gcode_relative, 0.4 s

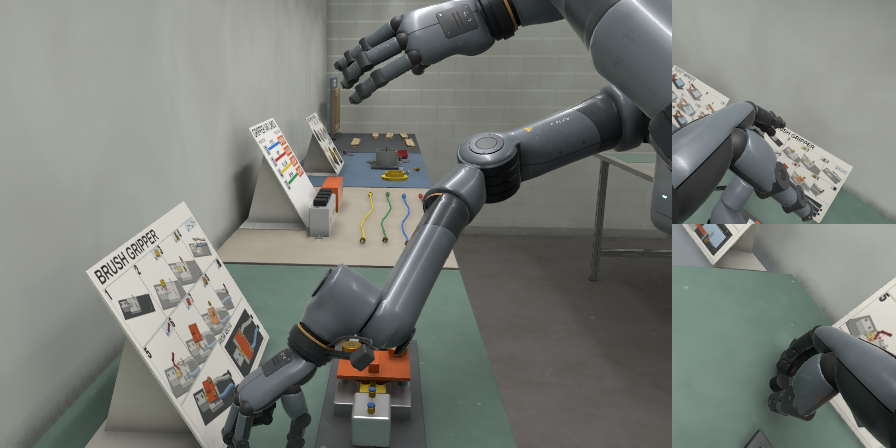R 685 99 22, -1 -2 -100, 96 29 -1, 34, tips 16 22 123, 26 71 125, 6 72 125, -13 40 67. L 540 2 500, 49 -68 -55, -80 -60 4, 96, tips 17 13 122, 29 -106 123, 6 -107 125, -18 -107 121. Base. Camera 599 853 505, 0 -97 -23, -100 0 0

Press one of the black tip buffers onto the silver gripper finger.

T1 G91 G1 X-0.1 Y-0.9 Z-0.4 A0.0 B0.0 C0.0 S23.4
T1 M100 (thumb) -0.2 4.7 0.0
T1 M100 (index) -0.8 -5.4 0.0
T1 M100 (middle) 0.0 -5.3 0.0
